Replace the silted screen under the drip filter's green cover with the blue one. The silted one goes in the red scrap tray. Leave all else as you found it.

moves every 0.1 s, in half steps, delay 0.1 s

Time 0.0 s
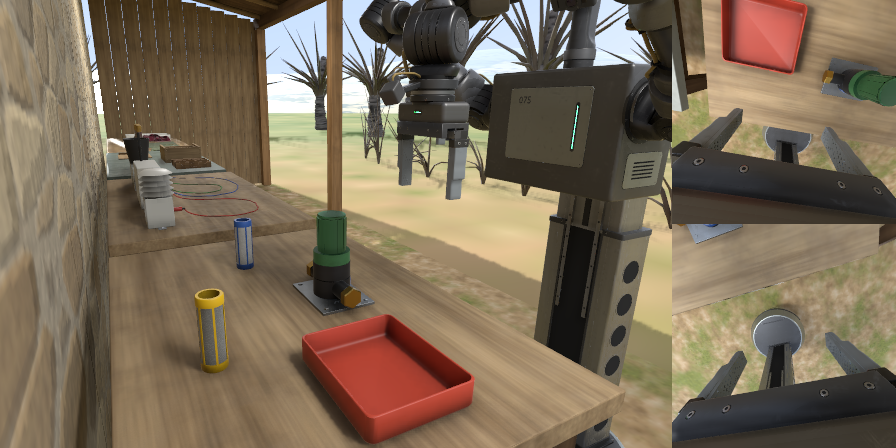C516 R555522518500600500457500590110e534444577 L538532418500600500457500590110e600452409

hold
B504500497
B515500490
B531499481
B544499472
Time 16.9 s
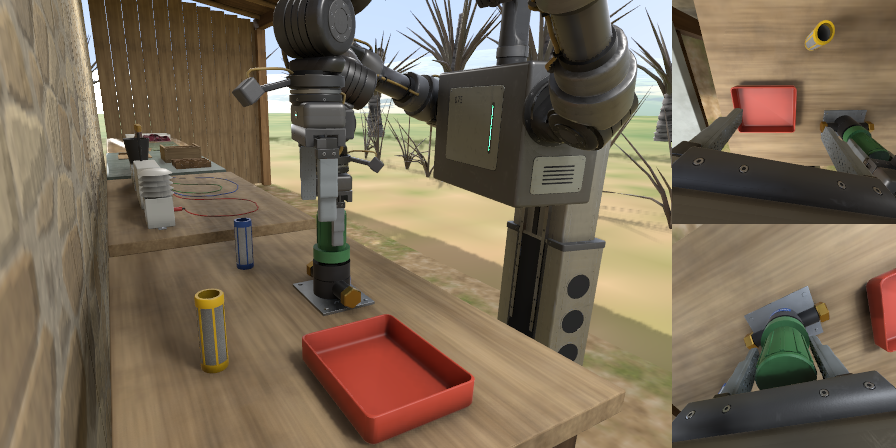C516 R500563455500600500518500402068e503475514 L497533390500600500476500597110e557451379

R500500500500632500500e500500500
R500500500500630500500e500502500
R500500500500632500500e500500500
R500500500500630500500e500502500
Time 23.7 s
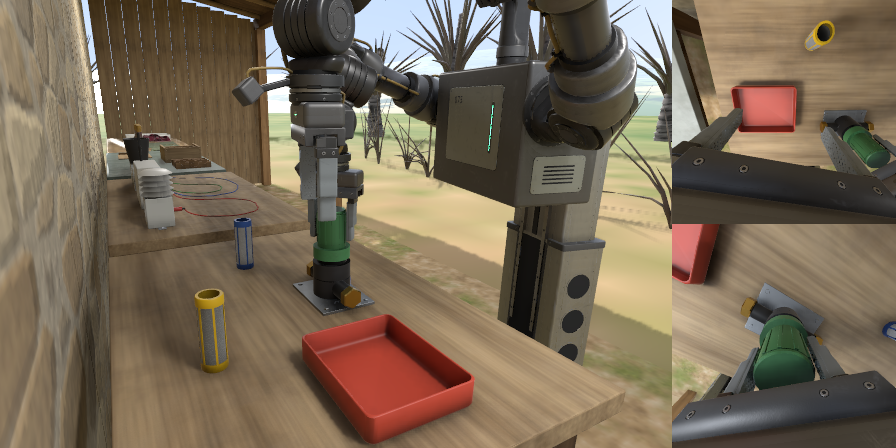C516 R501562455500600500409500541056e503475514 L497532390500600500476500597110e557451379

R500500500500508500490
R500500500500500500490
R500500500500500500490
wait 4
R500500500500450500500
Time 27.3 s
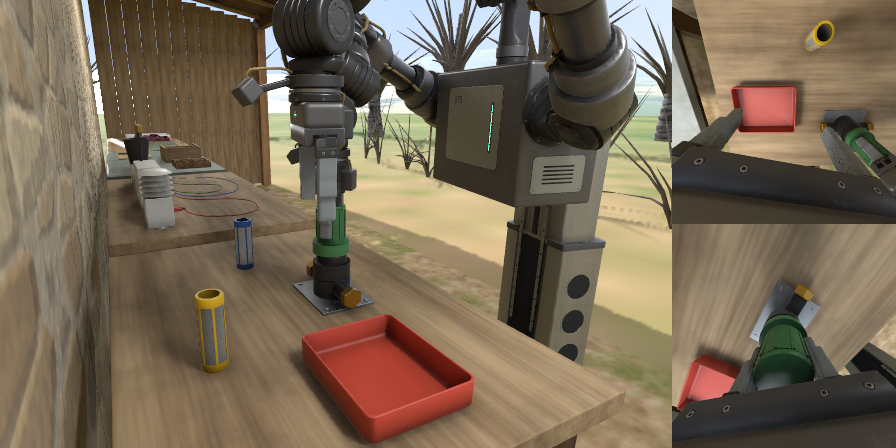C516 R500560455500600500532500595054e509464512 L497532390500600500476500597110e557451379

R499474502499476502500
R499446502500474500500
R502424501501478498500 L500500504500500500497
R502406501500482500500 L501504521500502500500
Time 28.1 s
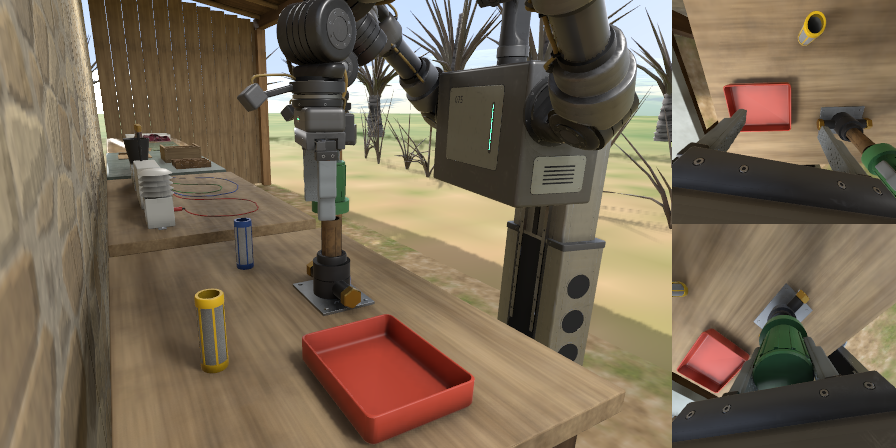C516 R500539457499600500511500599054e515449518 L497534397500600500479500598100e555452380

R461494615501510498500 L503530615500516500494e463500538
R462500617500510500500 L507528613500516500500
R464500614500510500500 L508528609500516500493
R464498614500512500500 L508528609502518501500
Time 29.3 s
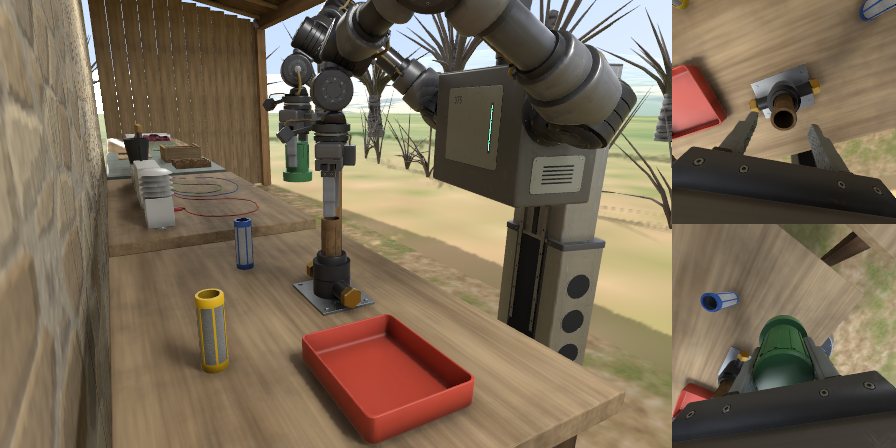C516 R478537522500600499531501595054e503443576 L500549455500600500508500600070e533456407

R496498513
hold
hold
R500500500
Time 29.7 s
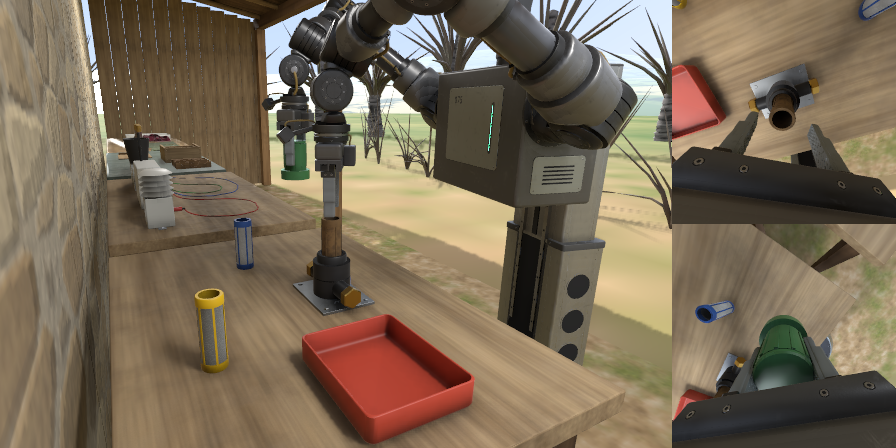C516 R477536526500600500533500595054e504443579 L500549455500600500508500600070e533456407

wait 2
L501518498
L501538498
L503558499
L500566500
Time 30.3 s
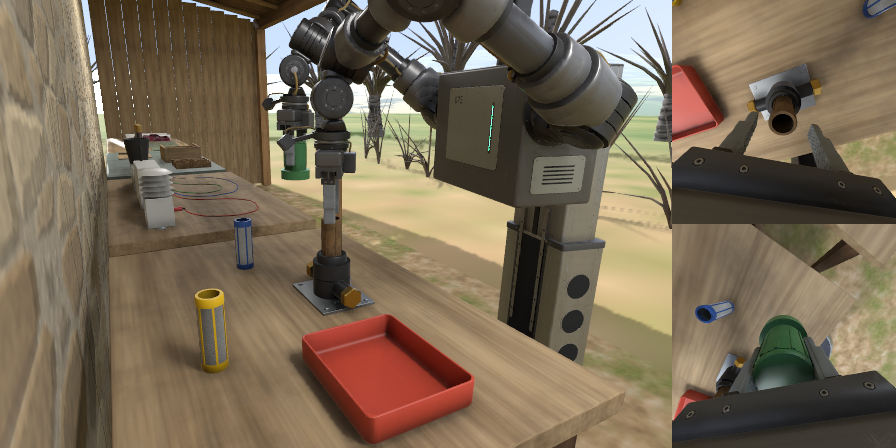C516 R477536526500600500533500595054e504443579 L500554455500600500508500600070e532458407

L500564500e479538503
L500552500500500500465
L502530501
L502514501
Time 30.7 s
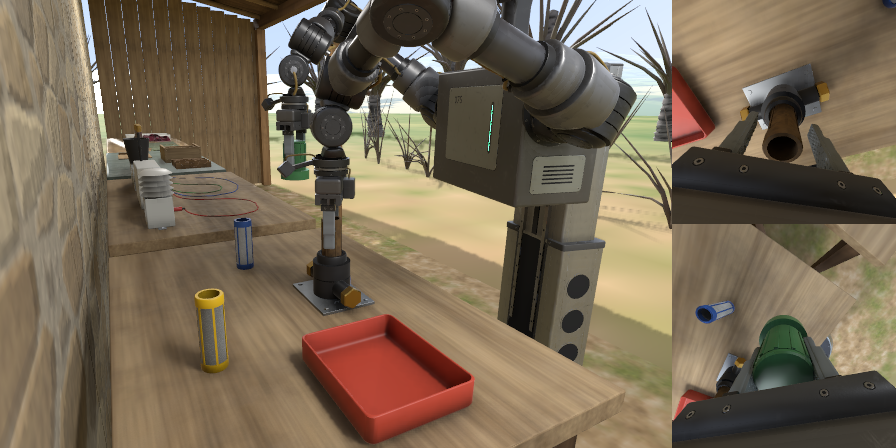C516 R477536526500600500533500595054e504443579 L500565455501600500508500600070e527465407

hold
hold
hold
L501500503500500500492
hold
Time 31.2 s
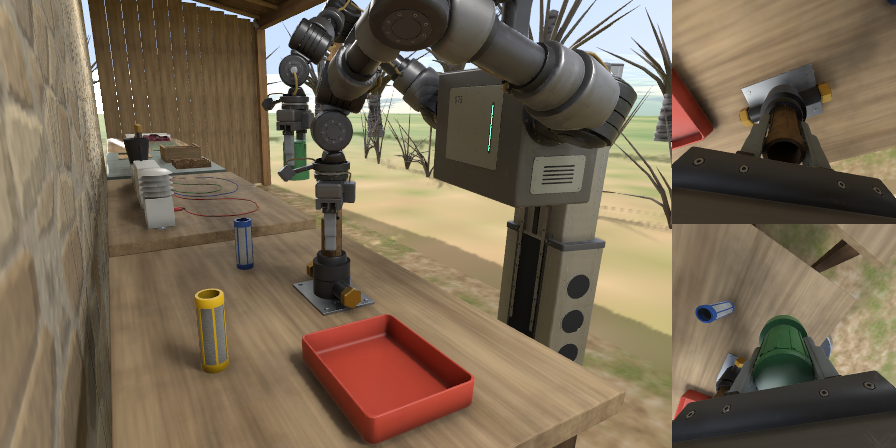C516 R477536526500600500533500595054e504443579 L500566454500600500508500600040e527467407

hold
L501498503502500501504
hold
hold
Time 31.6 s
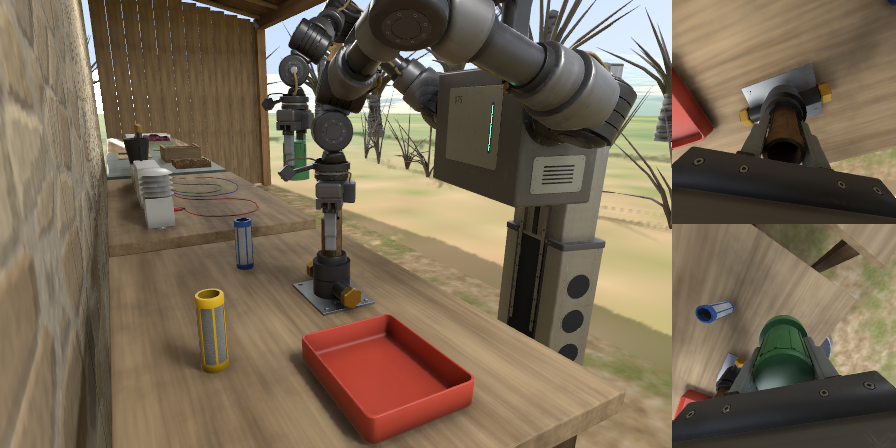C516 R477537526500600500533500595054e504443579 L500566454500600500508500600040e527467408

L501478503
L501456503
L501430503
L501416498
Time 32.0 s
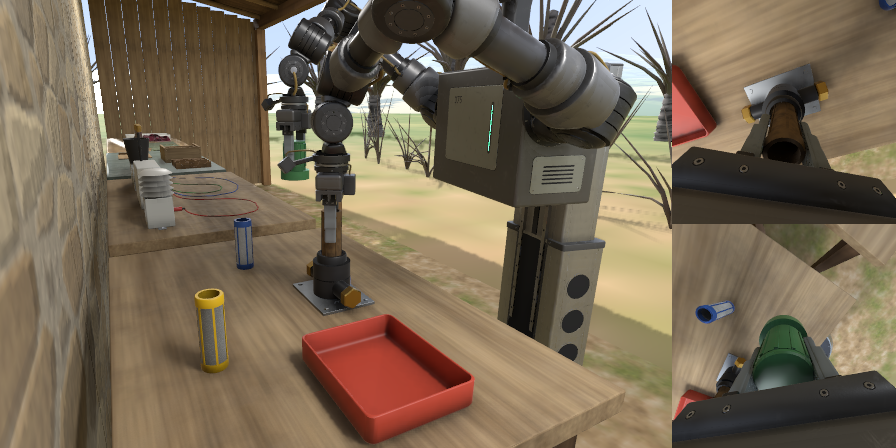C516 R477537526500600500533500595054e504443579 L500561454500600500508500600040e528464407

L505416480e541442485
L512434457
L520474427
L525508405
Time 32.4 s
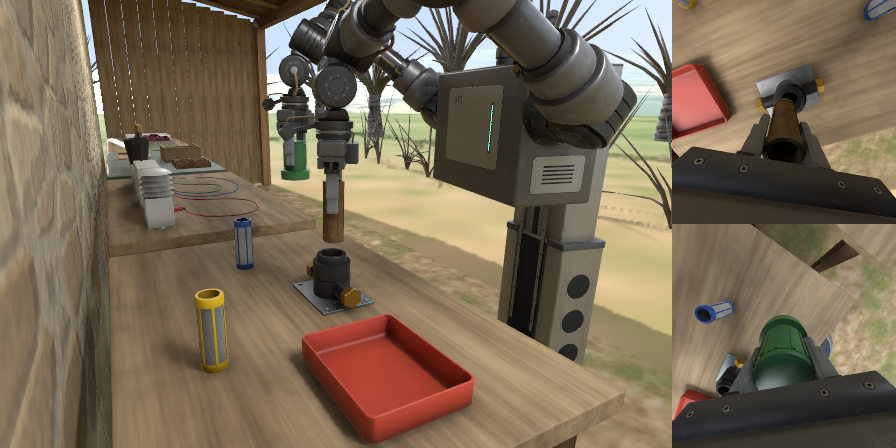C516 R477537527500600500533500595054e504443579 L502547449500600500508500600040e535454404

L527530393
L527536393e544522421
L526534394
L527532395
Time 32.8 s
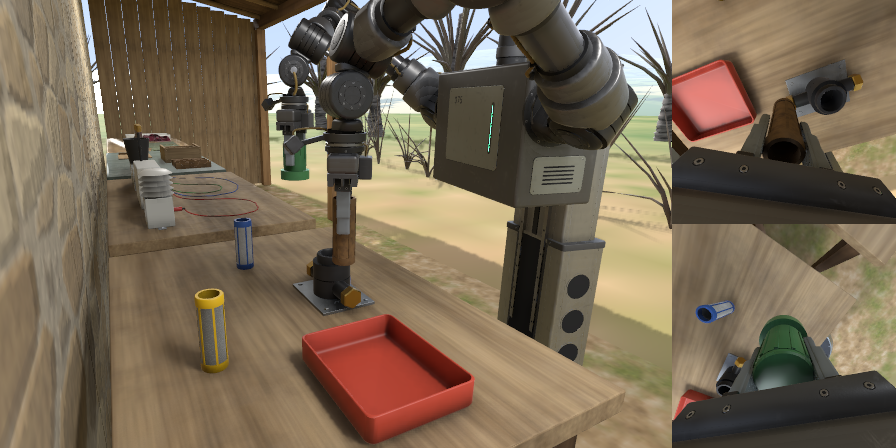C516 R477537526500600500533500595054e504443579 L507552429500600501508499600040e544457388

L527532395
L528534393e554548422
L527536395
L527534397
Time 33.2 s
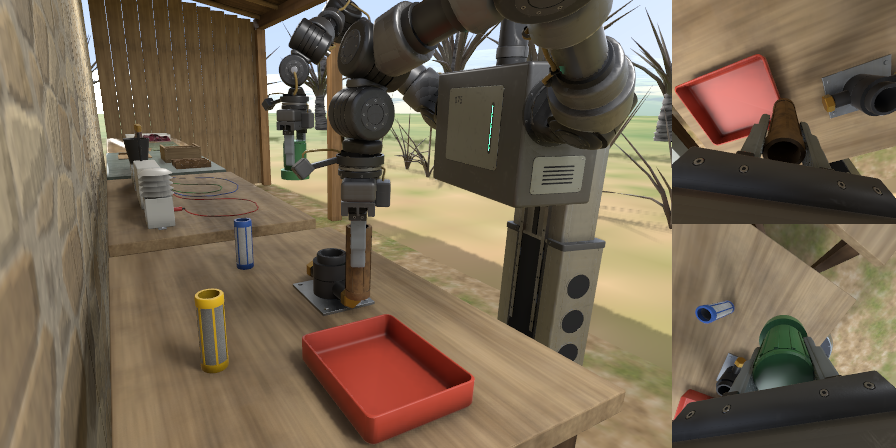C516 R477536526500600500533500595054e504443579 L512559408500600501508499600040e554464373

L522528415
L516518441
L508508470
L501502489
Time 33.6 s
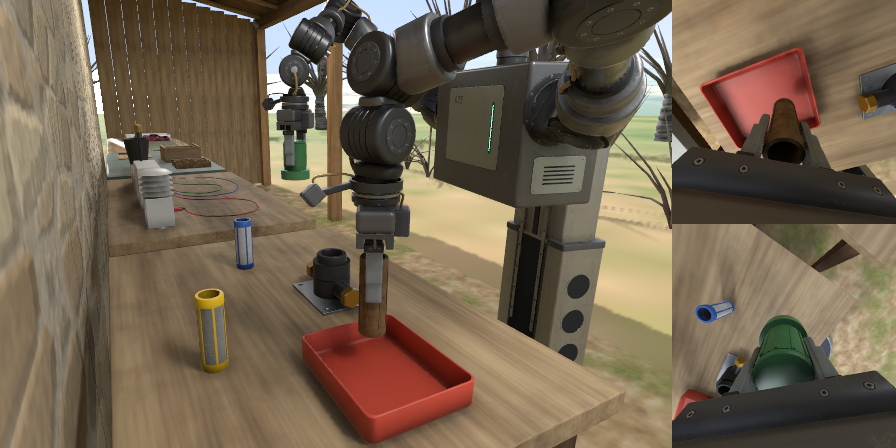C516 R477536526500600500533500595054e504443579 L516564393500600501508499600040e563471363

hold
hold
hold
L502514501
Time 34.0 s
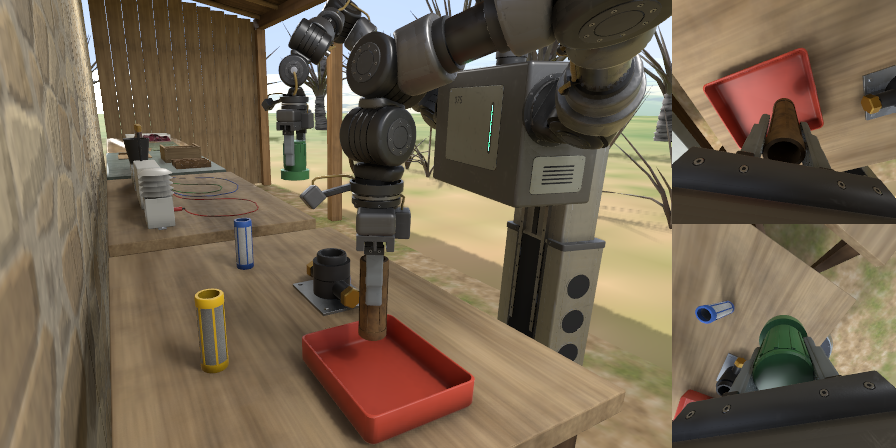C516 R477537526500600500533500595054e504443579 L516564392500600500508500600040e564472362

L500532500
L500550500
L500556500e488544492
L500546500e490540493
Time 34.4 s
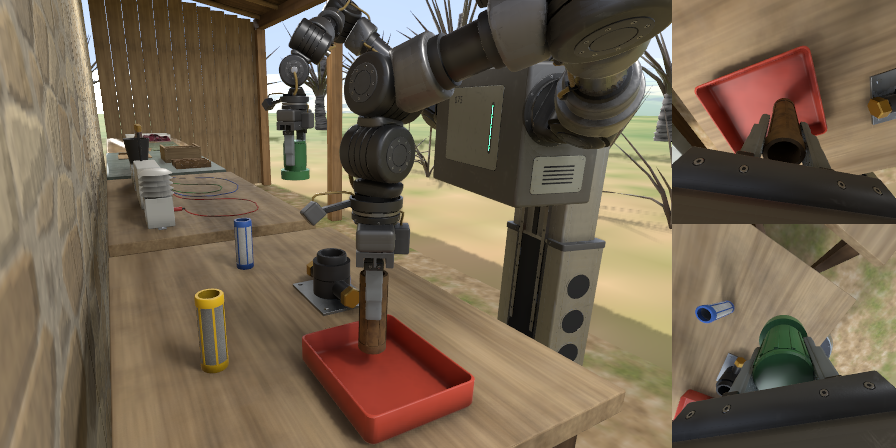C516 R477536526500600500533500595054e504443579 L516571392500600500508500600040e563475362

L500530500500500500531
L500514500
hold
hold
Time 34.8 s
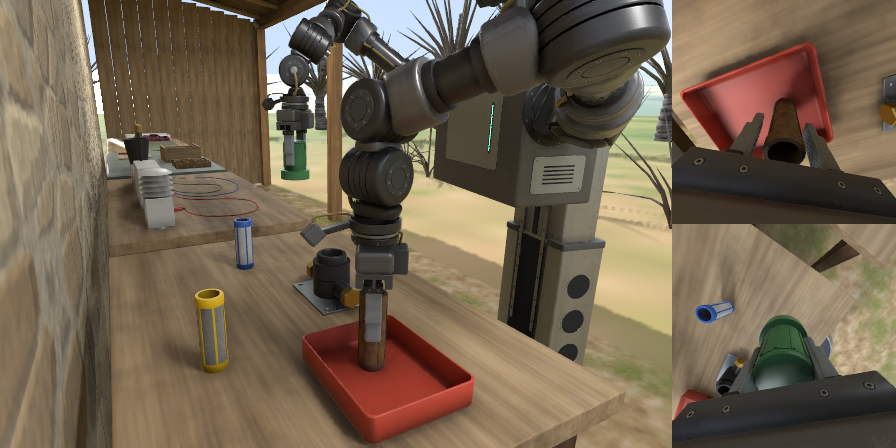C516 R477536526500600500533500595054e504443579 L516577392500600500508500600062e561481361

hold
hold
hold
L502500501
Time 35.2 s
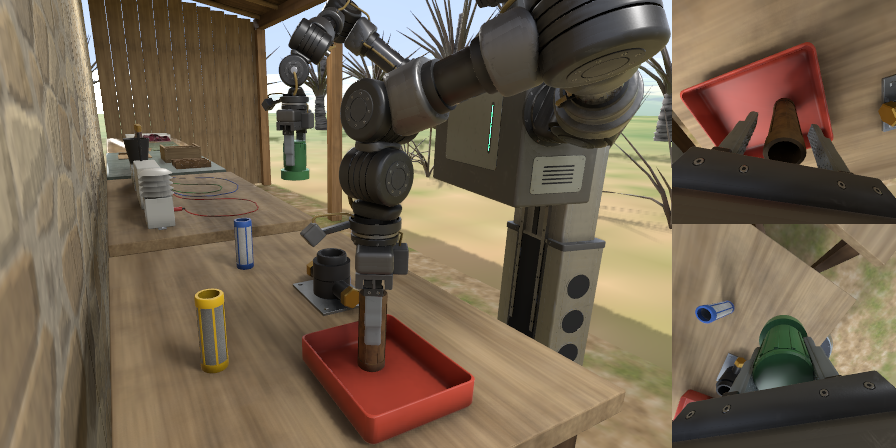C516 R477536526500600500533500595054e504443579 L516577392500600500508500600071e561481361

hold
hold
hold
L498478499500500504500
L497452501499500511500
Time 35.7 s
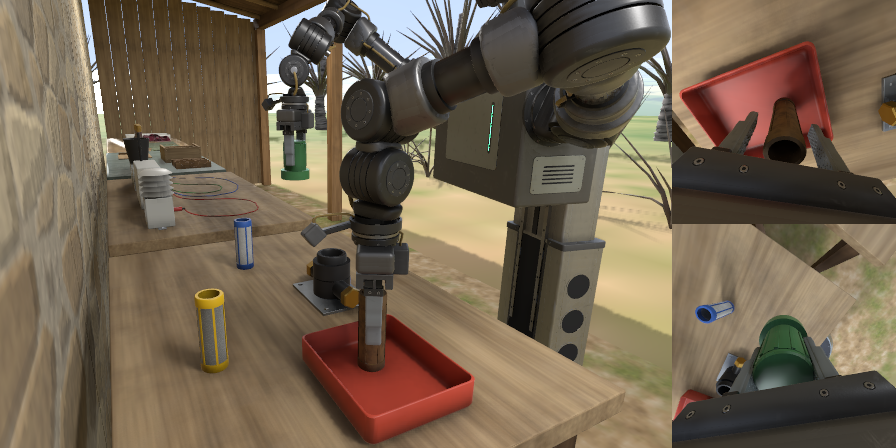C516 R477536526500600500533500595054e504443579 L516577392500600500508500600071e561481361

L494418504500500518500
L490402511503502521500
L472414538503506521500
L455442569503510521500e481464524
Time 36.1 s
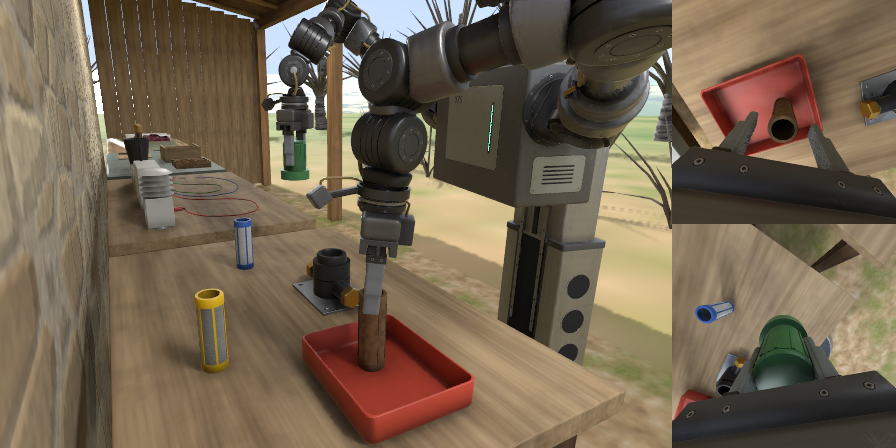C516 R477536526500600500533500595054e504443579 L515563393490599501508500600071e568475359

L440474593503512517500e446472540
L434494601502512514500e429484548
L435504604503514513500e422496553
L435506604504514515500e423500556
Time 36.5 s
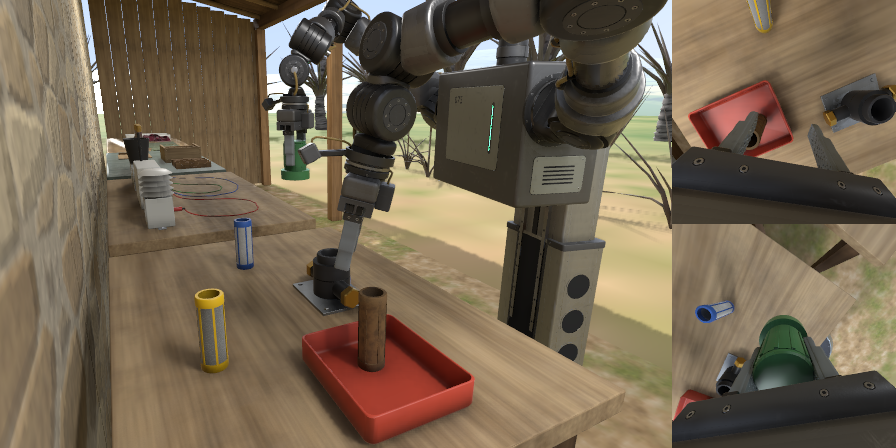C516 R477537526500600500533500595054e504443579 L505556409478597503516500599071e561470365

L436504602504514515500e427504557
L435504604504514515500e429504561
L435504604505514513500e432508565
L435504604505514513500e438508565
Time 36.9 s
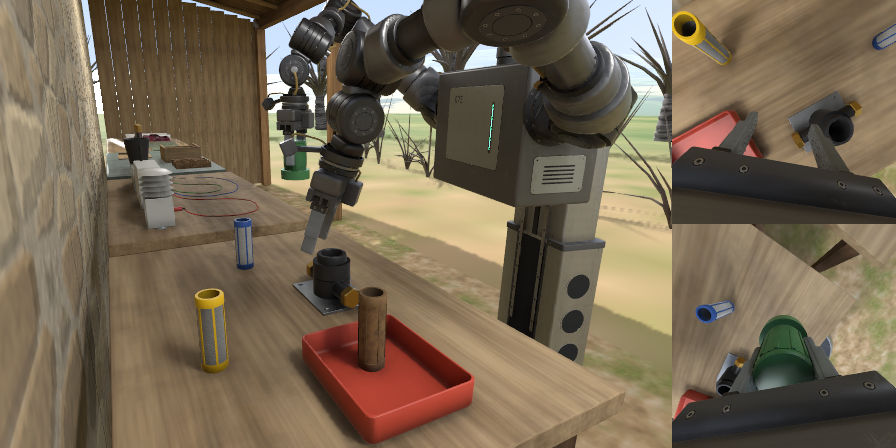C516 R477536526500600500533500595054e504443579 L492557429469595508525500597071e546470377

L436504602505514513500e442512567
L437504605506514514500e443516570
L437502605506512514500e447518570
L438502603506512514500e452520570
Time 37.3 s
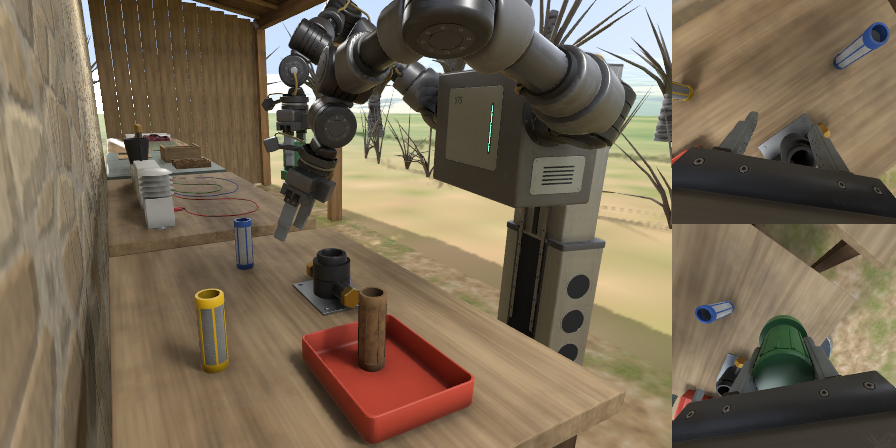C516 R477536526500600500533500595054e504443579 L479558450462592514534500594071e534472391

L438504603506514514500e455522572
L436504602506514514500e460520572
L436504602506514514500
L439504599506512514500
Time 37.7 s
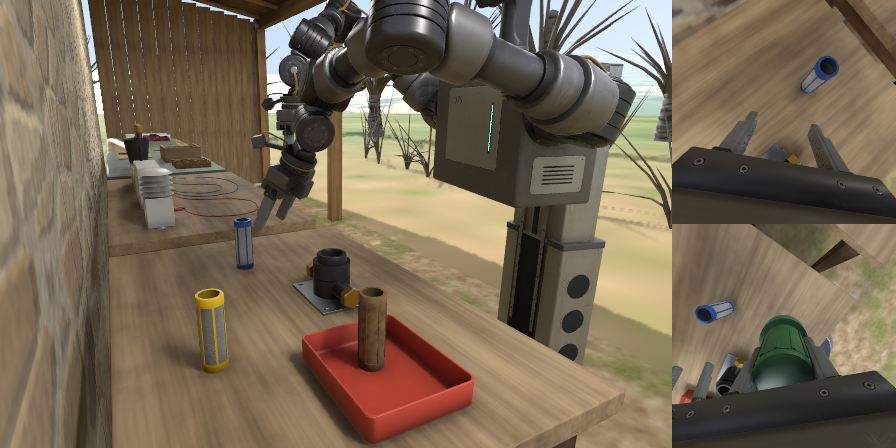C516 R477536526500600500533500595054e504443579 L467559470456587521542500591071e524476405

L451502581505510512500
L464500558503508508500
L480498530
L492500512501502503500
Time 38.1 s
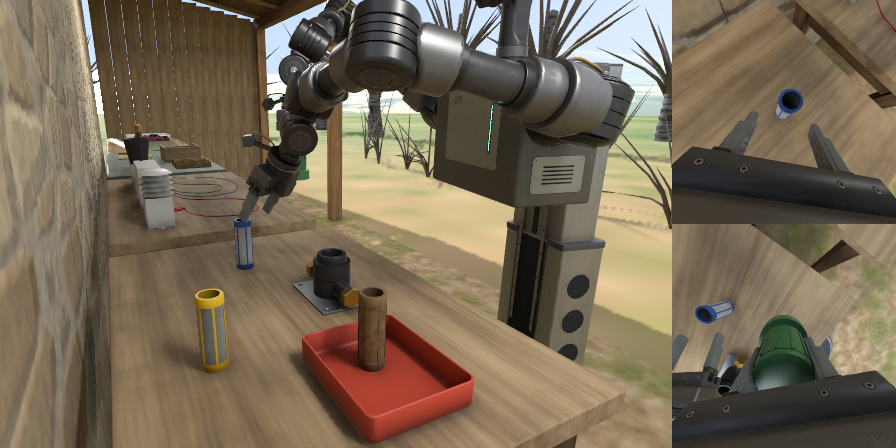C516 R477537526500600500533500595054e504443579 L456559487452583527549500587071e519481417

hold
hold
hold
hold
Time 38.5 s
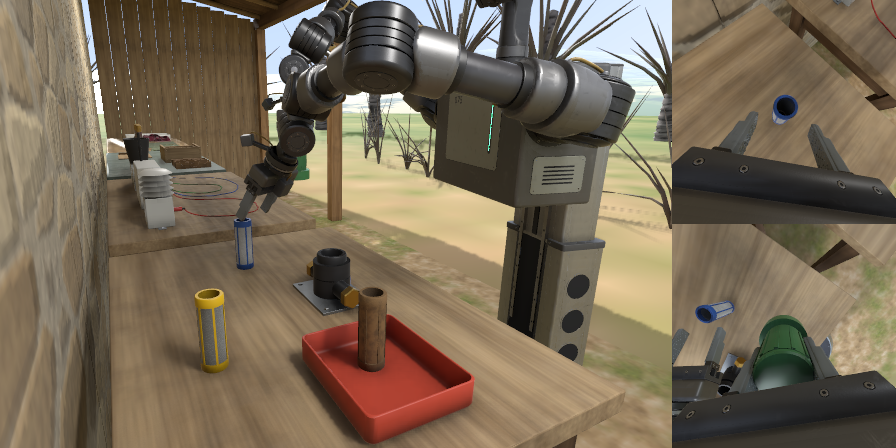C516 R477536526500600500533500595054e504443579 L455559488451583528550500587071e518481419

L494510504
L487524509
L478540513e489530521
L471548514e488534530
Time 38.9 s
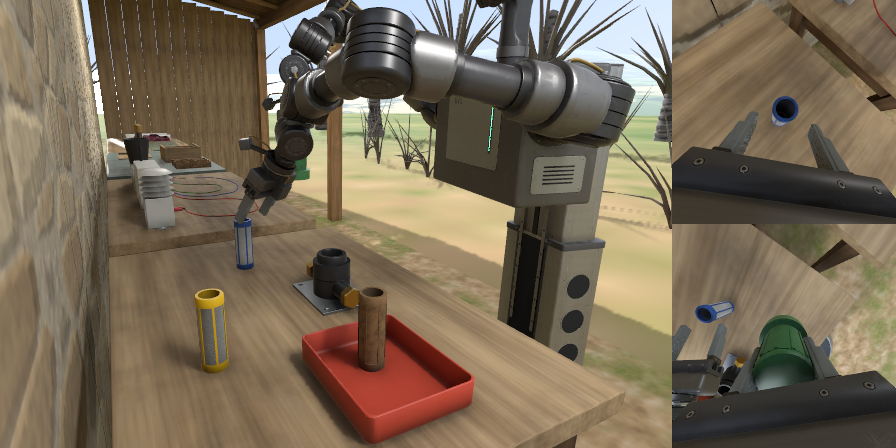C516 R477536526500600500533500595054e504443579 L454562490451583528550500587071e518483420

L468552515e488536534
L469550518
L474544516
L481534511500500500464
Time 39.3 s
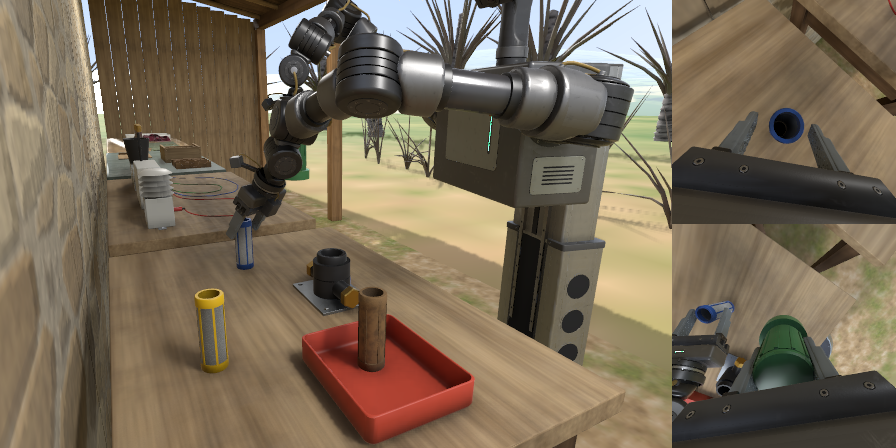C516 R477536526500600500533500595054e504444579 L447572493451583528550500587071e515490426

L487520507
L494510504
hold
L500500500
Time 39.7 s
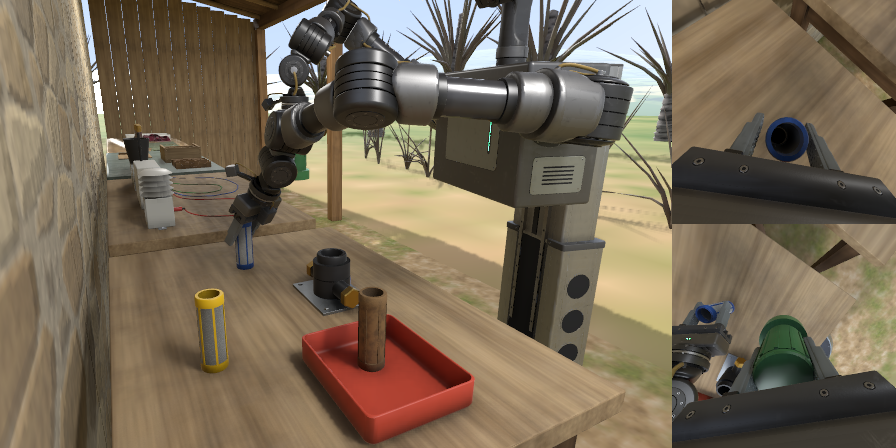C516 R477536526500600500533500595054e504444579 L445576494451583528550500587048e514495430

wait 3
L501500498500500500493
L501500498500500500504
hold
L500500500
L500496500
L500482500
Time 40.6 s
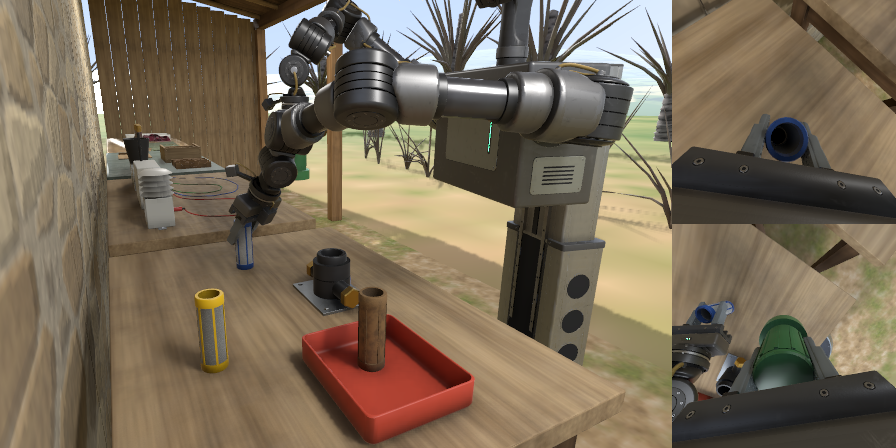C516 R477536526500600500533500595054e504444579 L445576494451583528550500587039e514495429

L502460501
L509434496
L520416487e512438475
L539418470e520434452
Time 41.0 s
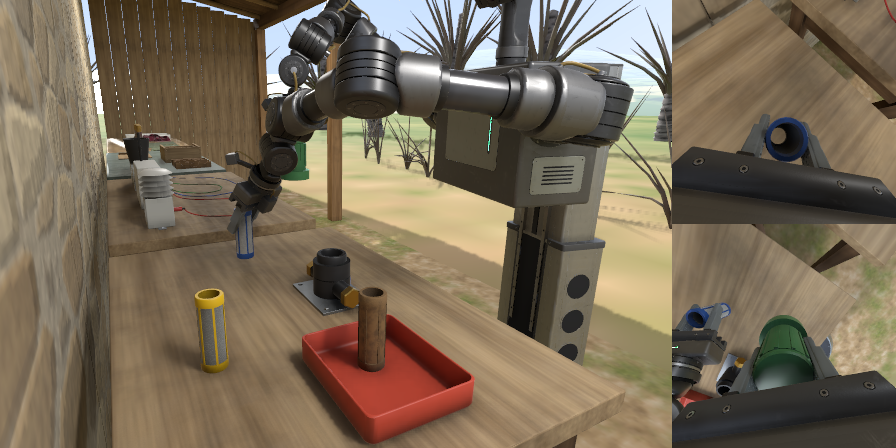C516 R477537526500600500533500595054e504444579 L446567494451583528550500587039e515491428

L559432458e526438435
L575454443e531450419
L582468438e535460417
L587476438e537470416
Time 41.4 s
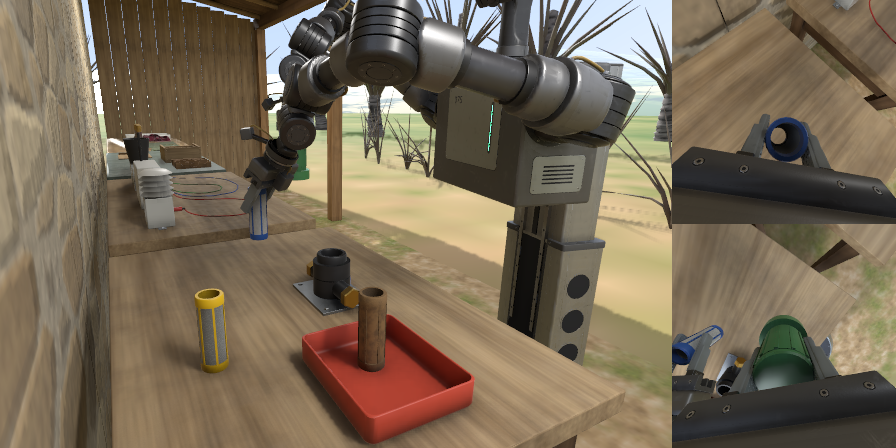C516 R477536526500600500533500595054e504443579 L458555485451582528550500587039e520478417

L588478439e541472418
L588478439e545470422
L587480436e548472426
L587478436e552472427
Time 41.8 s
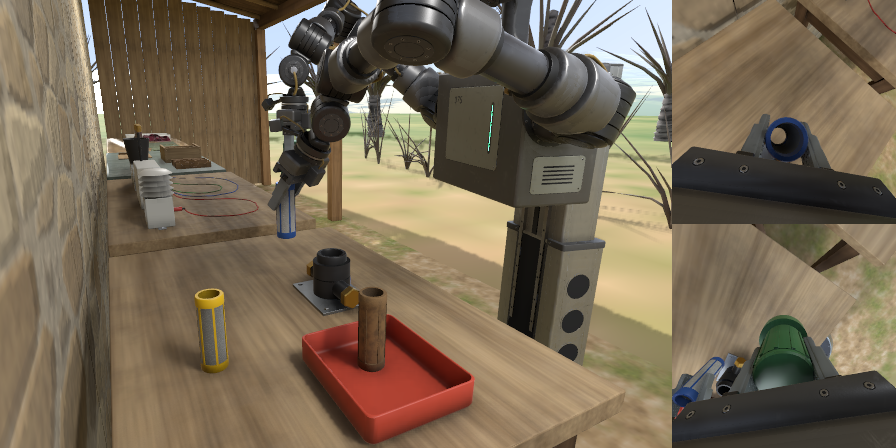C516 R477537526500600500533500595054e504443579 L475550473451582528550500587039e527473401

L587478436e555474429
L587486438e555480434
L579496443e553490439
L554512462e532504458
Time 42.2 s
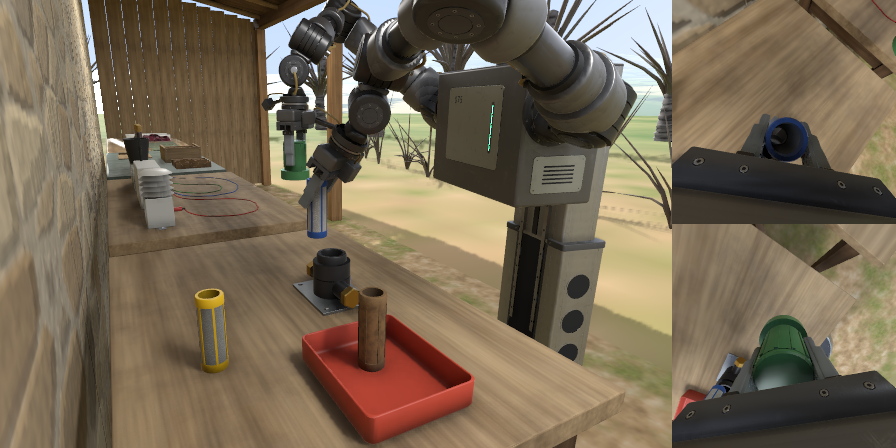C516 R477536526500600500533500595054e504443579 L491547461451582528550500587039e538468387

L528526480e509520478
L508524493e497516492
L501514498
hold
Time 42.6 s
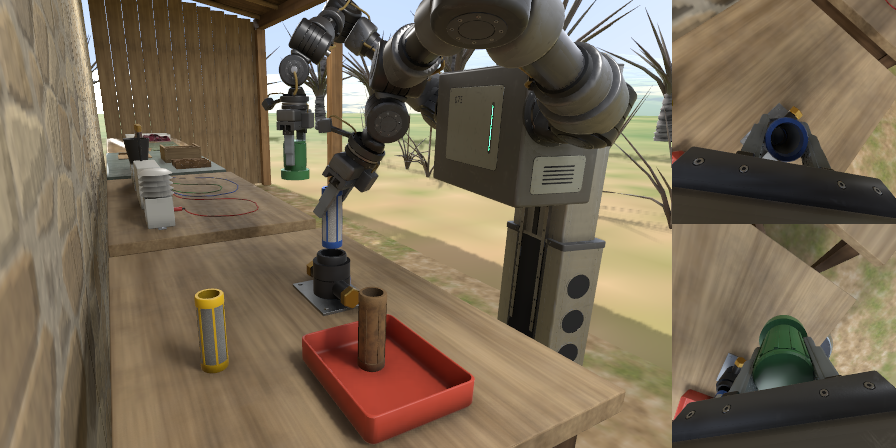C516 R477536526500600500533500595054e504443579 L497550457451583528550500587039e542470381

hold
hold
hold
hold
L499510502
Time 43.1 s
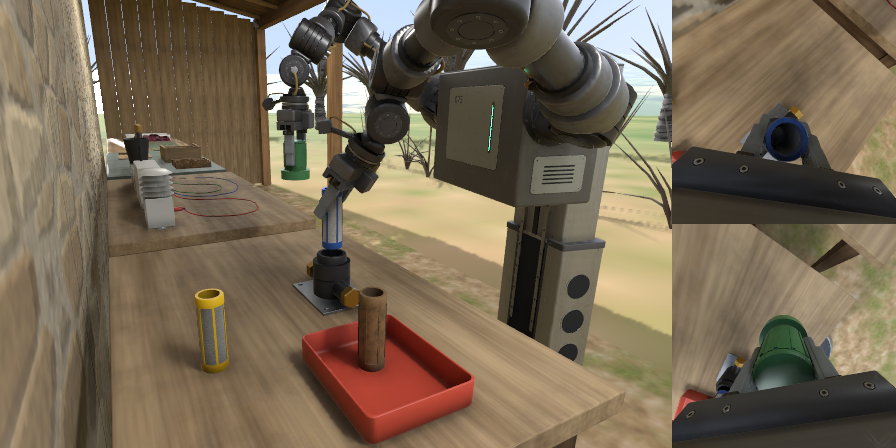C516 R477536526500600500533500595054e504443579 L497551457451583528550500587039e542470381

L499522502
L500534500
L498538499
L500542500
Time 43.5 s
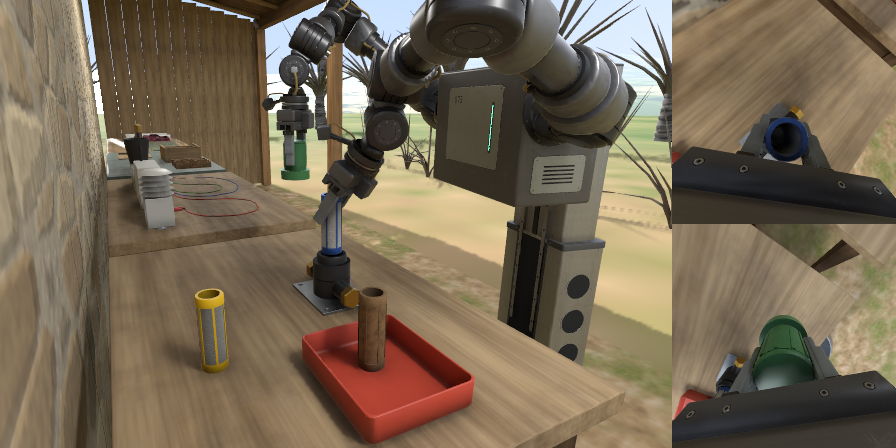C516 R477536526500600500533500595054e504443579 L497554457451583528550500587040e540473381

L502542501
L502540501502500501500
L502534501
L501522503
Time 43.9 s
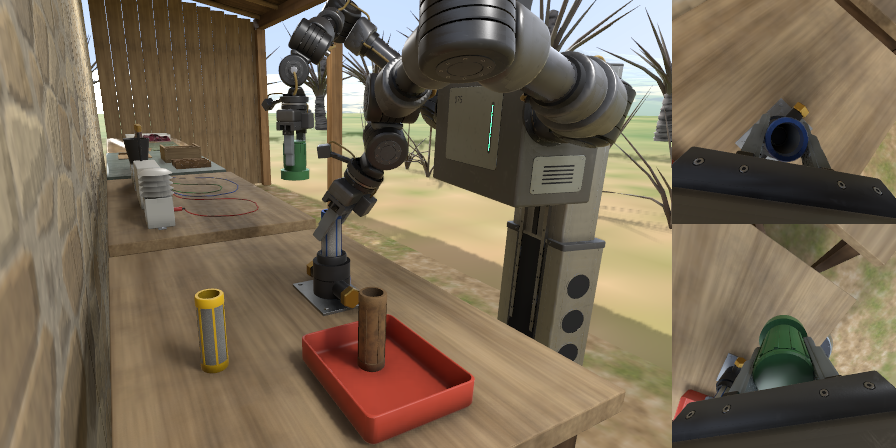C516 R477536526500600500533500595054e504443579 L497562457451583528550501587039e538480381

hold
hold
hold
L501502503501500498531
hold
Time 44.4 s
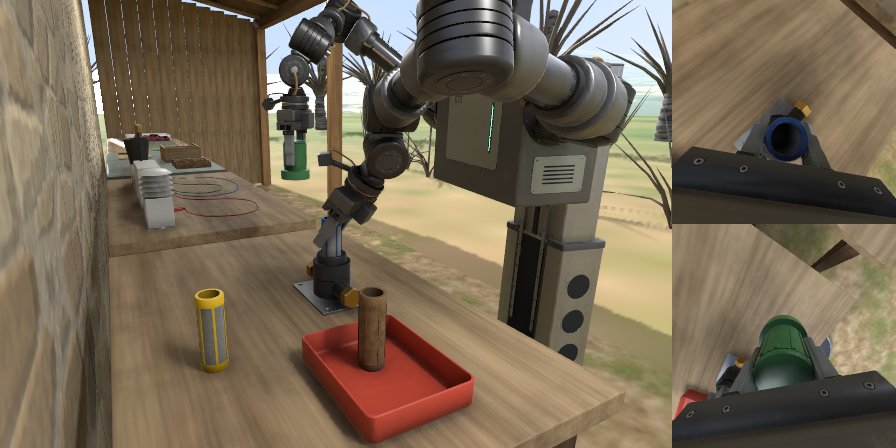C516 R477536526500600500533500595054e504443579 L497565457451582528550500587039e537483380

hold
L500500500500500500500
hold
hold
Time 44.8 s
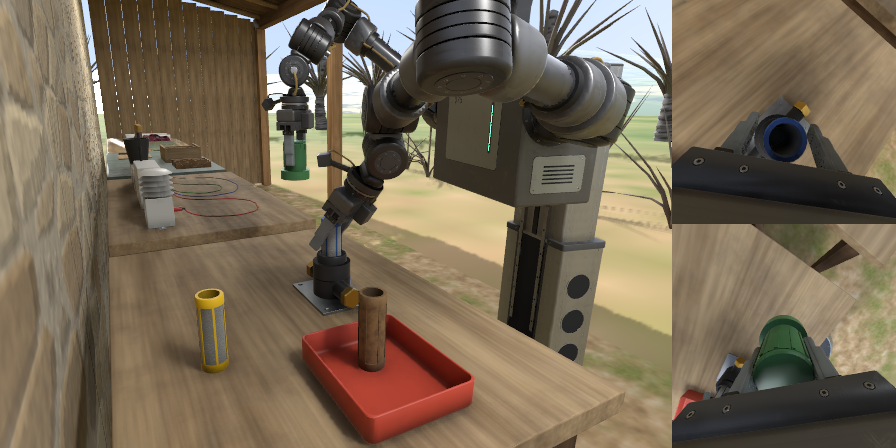C516 R477537526500600500533500595054e504443579 L497565457451583528550500587070e537483381

L500500500
hold
hold
R506500483 L509484496e508480497
R513500460 L521466490e518466491
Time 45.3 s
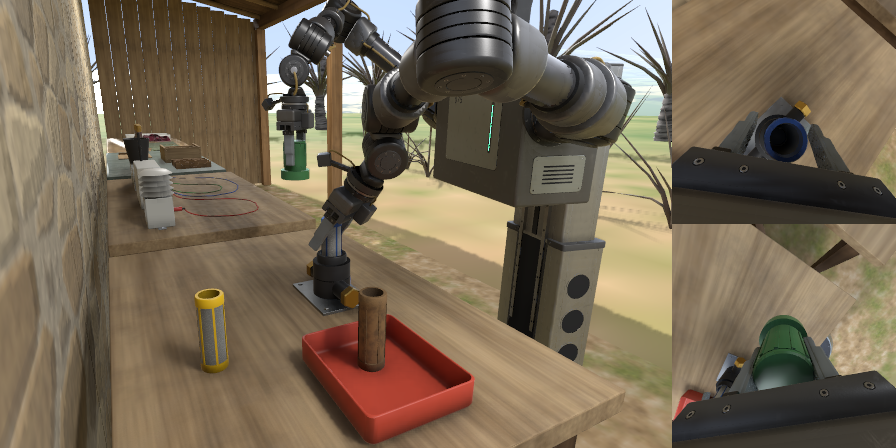C516 R477536526500600500533500595054e504443579 L496565457451583528550500587070e537483380

R524502429 L532446480e533448483
R533502407 L540436473e545440478
R536504395 L542432461
R537502393 L540438446
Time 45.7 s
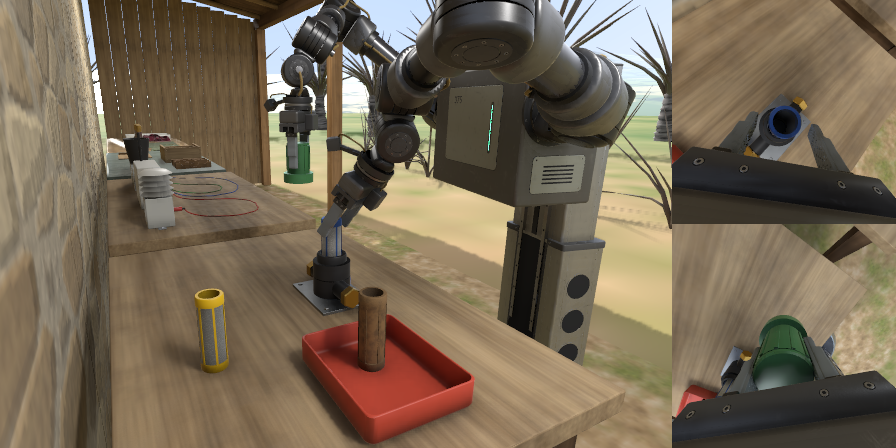C516 R481537514500600500533500595054e503443569 L502556454451582528550500587070e543474378

R536504395498500499500e507504410 L533456425
R536504395 L526472408
R535504394 L522482397
R536502393 L519482394
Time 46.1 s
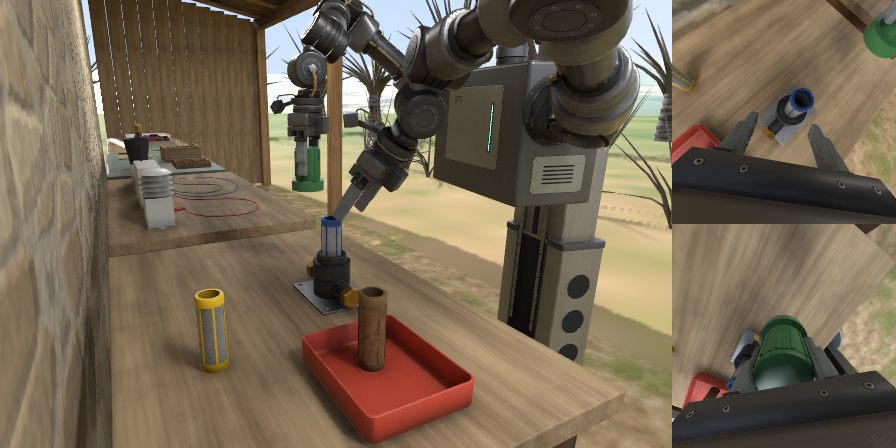C516 R488538494500600500533500595054e504444551 L509547440451583528550500587070e561471365

R535504394 L519482394
R536504397 L520482396e615534452
R536504397 L520482396e610532463
R534502401 L520482401
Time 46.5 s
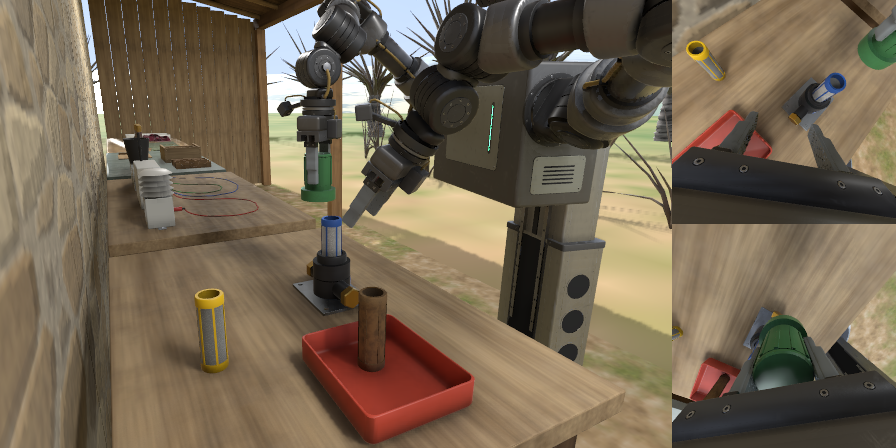C516 R494539473500600500533500594054e508447532 L512543419451582528550500587070e584478352

R527502419 L515486420
R520502443 L510492445
R508502470 L504496473
R502500492 L500496491
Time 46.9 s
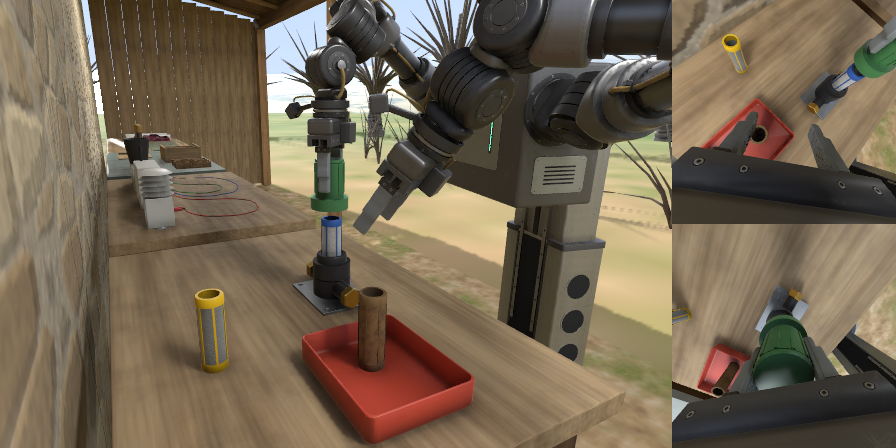C516 R500539456500600501533500595054e514451517 L516541402451582529550500587070e600484348

hold
hold
hold
R501500498
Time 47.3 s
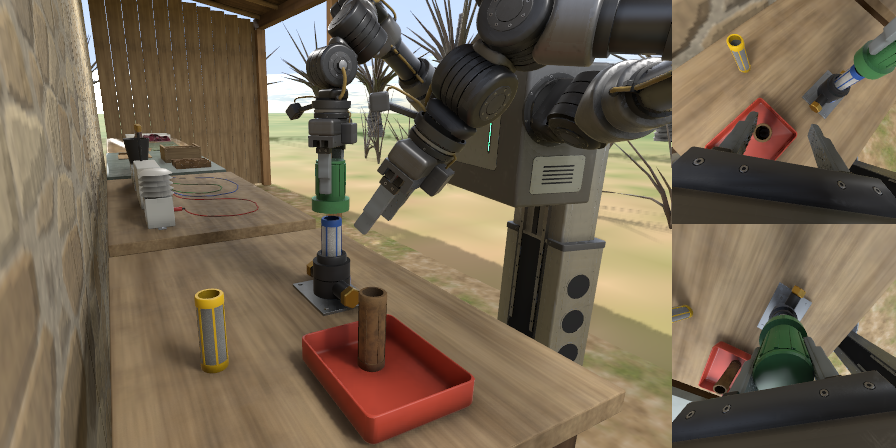C516 R500539455500600500533500595054e515451516 L516540401451583528550500587070e601485347

hold
hold
hold
hold
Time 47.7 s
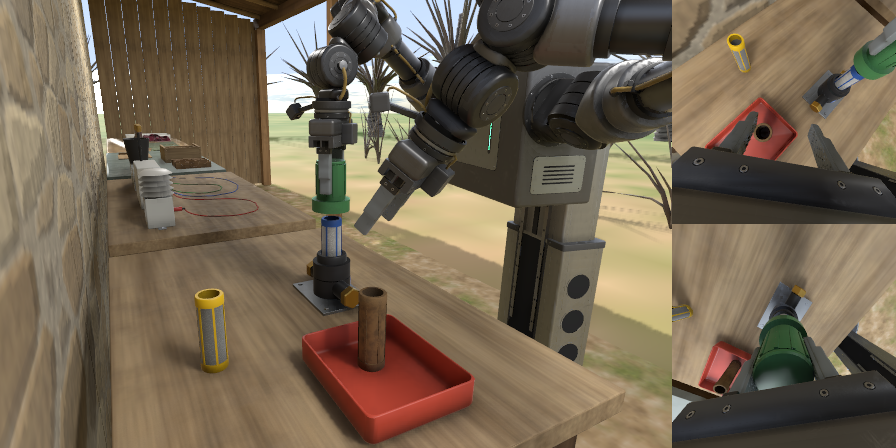C516 R501539455500600500533500595054e515451516 L516540401451583528550500587070e601485347

R500514500
R500530500
R500548500
R499558502
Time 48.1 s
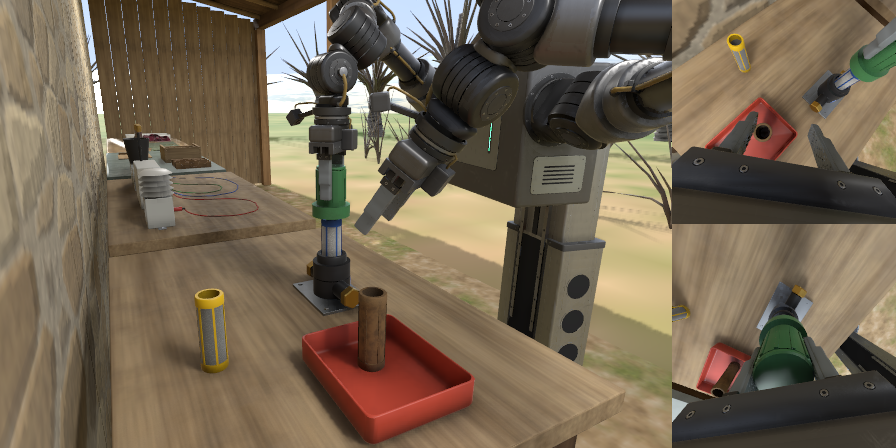C516 R500543455500600500533500595054e514453515 L516540401451583528550500587070e601485347

R501562503
R502562501
R502556501
R500548500
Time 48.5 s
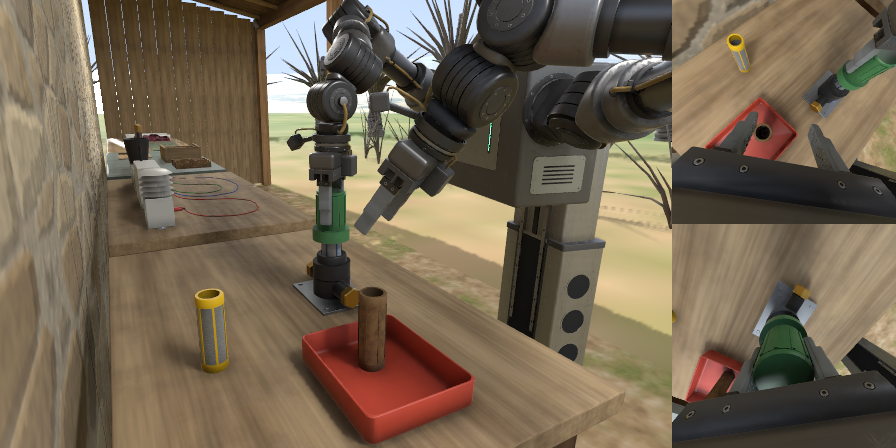C516 R501555455500600500533500595054e511460514 L516540401451583528550500587070e601485347

R500536500
R500526500500508500500
R502514501500548500500
R497506505500594500500
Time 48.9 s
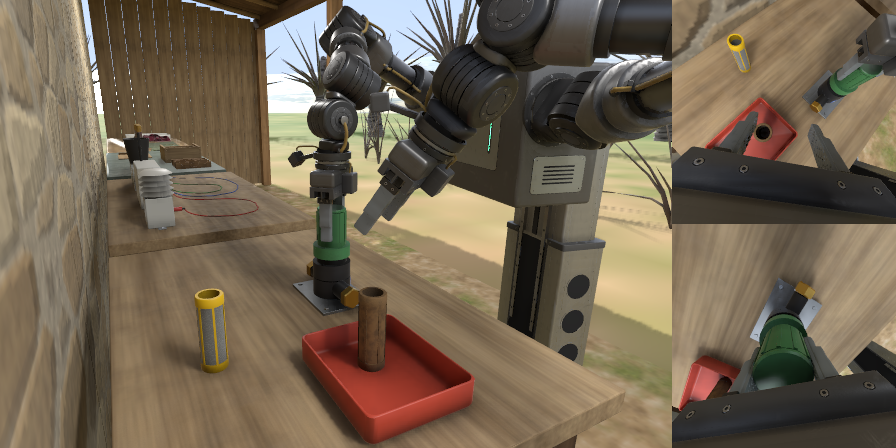C516 R501562454500600500536500593054e509465512 L516540401451583528550500587070e601485347

R497506505500622500500
R499506506500630500500
R499506506500632500500
R501506507500632500500
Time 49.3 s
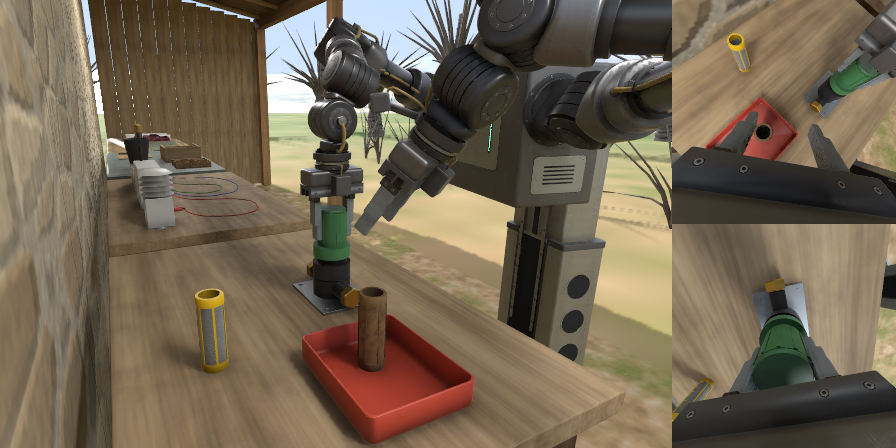C516 R501562454500600500592500539054e506470513 L516540401451583528550500587070e601485347

R501506507500634500500e486526506
R501506507500632500500e491516504
R503506508500632500500e496504503
R503506508500632500500e498498504
